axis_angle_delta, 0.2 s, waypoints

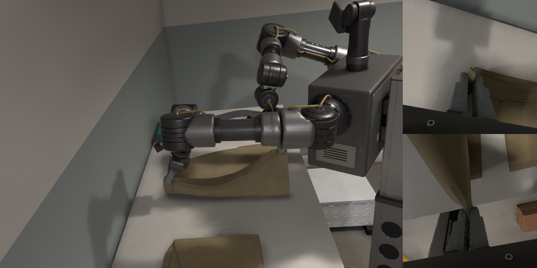R 275 74 184, -17 -12 -98, 56 -83 0, 4. L 615 321 100, 43 19 -88, 55 -83 9, 8. Base. Camera -290 1180 867, 58 -69 -43, -80 -59 -11

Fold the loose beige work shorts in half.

right position: 0.1 -0.1 0.2; gripper: 0.0
left position: 0.1 -0.1 0.1; rotation: 0.78 -0.62 0.08 0.1; gripper: 0.4
base: 0.0 0.0 0.0
